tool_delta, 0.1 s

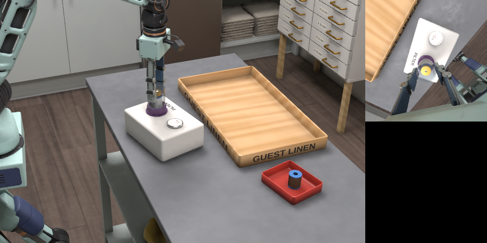R -77 820 1494, 0 100 0, -33 0 -95, 51. Base. Camera 974, 0 53 85, 100 0 0

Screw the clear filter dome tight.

R500500501499500555491 B500500500
